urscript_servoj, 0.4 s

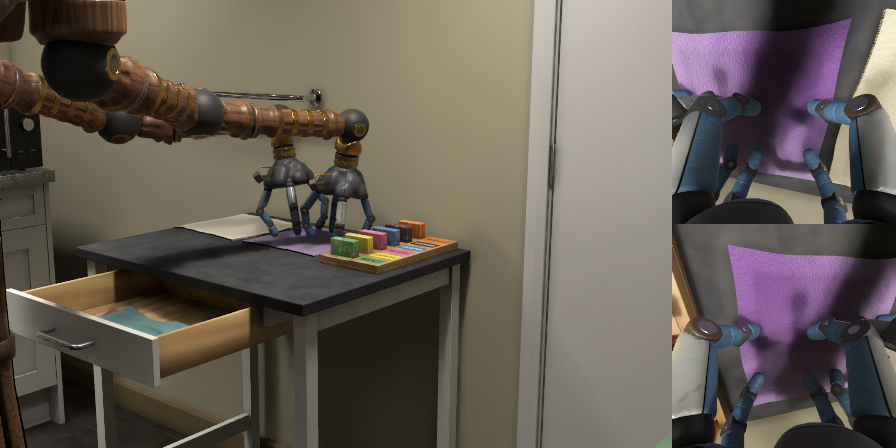R joints -29 75 82 48 -62 -89 -64, 886 -104 849, 0 21 -98, 71 69 14, 96, tips 0 -59 178, 57 0 179, 0 57 179, -58 0 178. L joints 8 68 -61 44 64 -86 -15, 886 28 849, 0 -20 -98, -71 69 -14, 96, tips 0 58 179, 57 0 178, 0 -58 178, -58 0 179. Torso joints 313. Base. Camera -779 -1557 1327, 74 64 -20, 66 -75 0
servoj([-0.5024, 1.3027, 1.4393, 0.8334, -1.0873, -1.5513, -1.1188]) # right
rq_move(130) # right
set_thumb([0.000, -0.059, 0.178]) # right
set_index([0.057, 0.000, 0.179]) # right
set_middle([0.000, 0.057, 0.179]) # right
set_ring([-0.058, 0.000, 0.178]) # right
servoj([0.1321, 1.1864, -1.0717, 0.7600, 1.1250, -1.4965, -0.2634]) # left
rq_move(129) # left
set_thumb([0.000, 0.058, 0.179]) # left
set_index([0.057, 0.000, 0.178]) # left
set_middle([0.000, -0.058, 0.178]) # left
set_ring([-0.058, 0.000, 0.179]) # left
set_torso([0.313])
set_base([0.000, 0.000, 0.0000])

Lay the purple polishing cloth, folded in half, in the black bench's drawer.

servoj([-0.5029, 1.3003, 1.4413, 0.8416, -1.0821, -1.5524, -1.1278]) # right
rq_move(193) # right
set_thumb([0.000, -0.042, 0.176]) # right
set_index([0.037, 0.000, 0.174]) # right
set_middle([0.000, 0.037, 0.174]) # right
set_ring([-0.037, 0.000, 0.174]) # right
servoj([0.1357, 1.1841, -1.0689, 0.7591, 1.1272, -1.4962, -0.2708]) # left
rq_move(190) # left
set_thumb([0.000, 0.042, 0.175]) # left
set_index([0.038, 0.000, 0.173]) # left
set_middle([0.000, -0.038, 0.174]) # left
set_ring([-0.037, 0.000, 0.173]) # left
set_base([0.000, 0.000, -0.0004])
